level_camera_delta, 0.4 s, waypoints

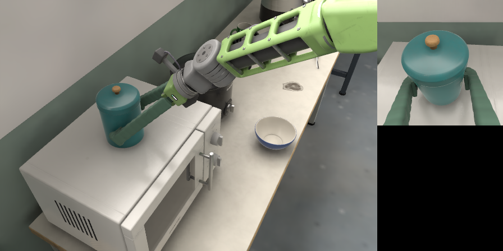R -170 623 664, -70 69 19, 26 0 97, 107. Camera 949, -1 69 72, 100 1 0

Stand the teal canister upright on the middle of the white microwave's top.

R500502500499500500526
